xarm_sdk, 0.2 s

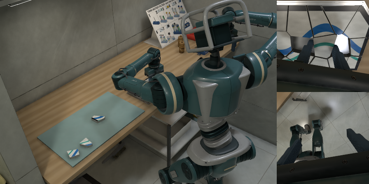R 293 -253 265, 0 0 -100, 0 -100 0, 110. L 501 67 25, 0 0 -100, 23 -97 0, 46. Base. Camera -832 646 1033, 76 -27 -59, -37 -93 -6
right.set_servo_cartesian([292.7, -252.8, 264.8, -180.0, 0.0, 0.0])
right.set_gripper_position(850)
left.set_servo_cartesian([501.3, 67.5, 25.2, -180.0, 0.3, 13.1])
left.set_gripper_position(353)
base.move(0.0, 0.0, 0.0)

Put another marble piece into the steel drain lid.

right.set_servo_cartesian([292.5, -252.6, 264.9, -180.0, 0.0, 0.0])
left.set_servo_cartesian([501.3, 67.5, 25.2, -180.0, 0.2, 13.1])
left.set_gripper_position(515)
base.move(-0.1, 0.0, 0.0)
